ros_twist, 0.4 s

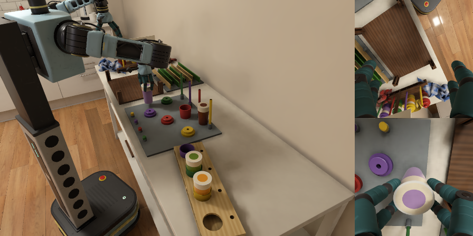R 426 -113 131, 0 0 -100, 38 93 0, 39, tips 19 -27 130, 19 28 131, -19 29 131, -19 -29 131. L 443 199 347, 4 3 -100, -62 78 0, 112, tips 19 66 131, 19 -66 131, -19 -66 131, -19 66 131. Base. Camera -314 -1065 707, 59 59 -55, 68 -73 -5

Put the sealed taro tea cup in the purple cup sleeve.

right_twist: {linear: {x: 0.000, y: 0.000, z: 0.002}, angular: {x: 0.00, y: 0.00, z: 0.00}}
right_gripper: {position: 0.024}
right_thumb: {thumb_x: 0.000, thumb_y: 0.000, thumb_z: 0.000}
right_index: {index_x: 0.000, index_y: 0.000, index_z: 0.000}
right_middle: {middle_x: 0.000, middle_y: 0.000, middle_z: 0.000}
right_ring: {ring_x: 0.000, ring_y: 0.000, ring_z: 0.000}
left_twist: {linear: {x: 0.000, y: 0.000, z: 0.000}, angular: {x: 0.00, y: 0.00, z: 0.00}}
left_gripper: {position: 0.112}
left_thumb: {thumb_x: 0.000, thumb_y: 0.000, thumb_z: 0.000}
left_index: {index_x: 0.000, index_y: 0.000, index_z: 0.000}
left_middle: {middle_x: 0.000, middle_y: 0.000, middle_z: 0.000}
left_ring: {ring_x: 0.000, ring_y: 0.000, ring_z: 0.000}
cmd_vel: {linear: {x: 0.000, y: 0.000}, angular: {z: 0.000}}
